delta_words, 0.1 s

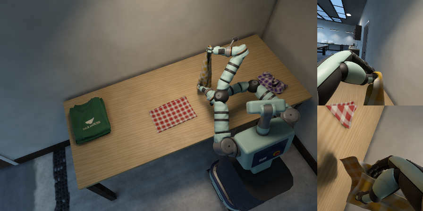R 225 1441 992, 36 57 74, -90 0 44, 49, tips 13 8 105, 18 70 106, 3 71 105. L 215 1070 1027, -58 47 66, 81 35 47, 0, tips 11 -35 105, 18 -40 105, 4 -39 106. Base. Camera 2394, -8 86 50, 100 9 0

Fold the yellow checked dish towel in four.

R right 0 open 1t500500500i500500500m500500500 L right 0t506467482i496522488m500512492
